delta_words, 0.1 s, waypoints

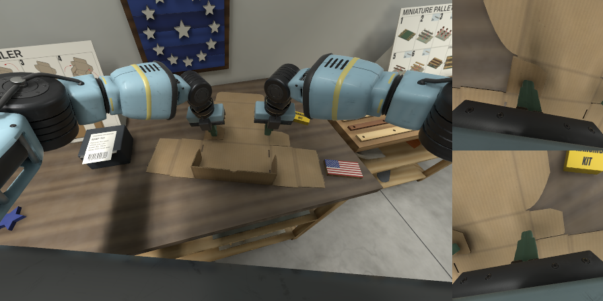R 143 465 438, 2 98 17, 100 -1 -9, 0. L -43 489 455, 19 97 16, 98 -18 -8, 0. Base. Head 4 53. Camera 511, 0 79 61, 100 0 0

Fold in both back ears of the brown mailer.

R right 94 down 7 near 12 tipnear 1 L down 10 near 1 B500500500 E501500
